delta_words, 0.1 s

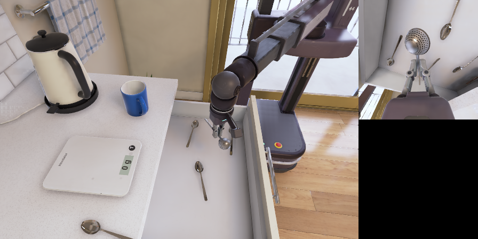R 121 541 468, 0 100 0, -93 0 -38, 4. Camera 1415, -1 71 70, 100 1 0

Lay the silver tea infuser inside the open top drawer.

R down 28 close 4
